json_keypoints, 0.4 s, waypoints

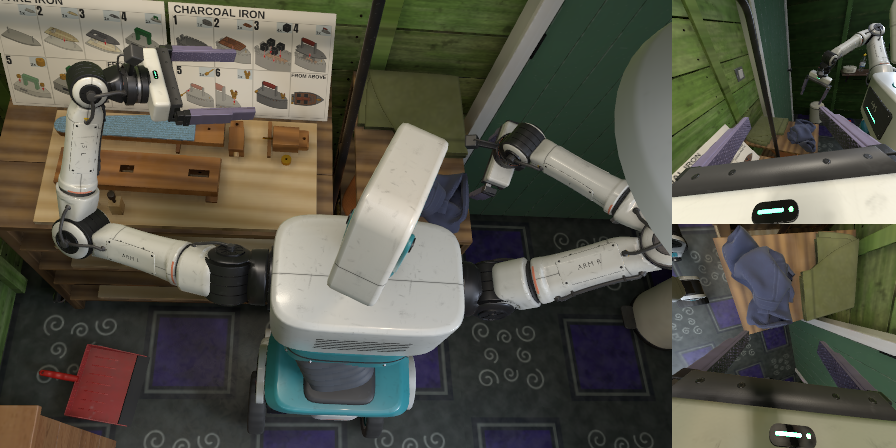R 387 -301 273, 34 -6 -94, 90 -29 34, 128. L 380 252 514, 31 -91 -27, -94 -34 5, 128. Base. Camera -304 151 1425, 41 -9 -91, 3 -99 11
{"right": {"points": [346.7, -293.6, 385.5, 320.8, -279.7, 247.6, 453.4, -322.2, 297.8]}, "left": {"points": [341.9, 361.0, 546.7, 310.2, 226.7, 517.6, 449.2, 276.9, 510.8]}, "base": [0.0, 0.0, 0.000]}

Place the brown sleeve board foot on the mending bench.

{"right": {"points": [346.7, -293.5, 385.7, 320.8, -279.6, 247.8, 453.4, -322.1, 298.0]}, "left": {"points": [348.9, 373.2, 532.4, 329.1, 238.9, 500.2, 443.9, 308.3, 453.5]}, "base": [-0.1, 0.0, 0.000]}
